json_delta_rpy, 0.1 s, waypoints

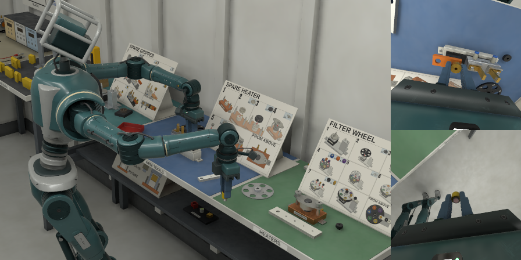R 438 -598 173, 0 0 -100, 1 -100 0, 20. L 530 -1 104, 1 0 -100, -33 94 0, 23. Base. Camera -251 -2197 1193, 31 85 -42, 94 -34 1

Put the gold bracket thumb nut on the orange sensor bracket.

{"right": {"position": {"x": 0.4, "y": -0.1, "z": -0.3}, "rotation": {"roll": -0.6, "pitch": 0.8, "yaw": 0.0}, "grip": 0.00}, "left": {"position": {"x": -0.3, "y": -0.3, "z": -1.7}, "rotation": {"roll": 0.2, "pitch": 0.4, "yaw": -15.6}, "grip": 0.00}, "base": {"forward": 0.1, "left": 0.4, "turn_left": 0.0}}
